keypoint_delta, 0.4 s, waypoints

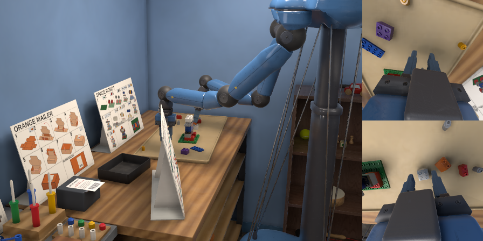R 83 639 2203, -24 97 3, 11 0 99, 43. L -72 640 1863, 0 100 0, -98 0 19, 30. Base. Camera 706, 0 28 96, 100 0 0

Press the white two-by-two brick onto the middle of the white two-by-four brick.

R500506500501500500500500500 L500500500501501500501501499 B500500500
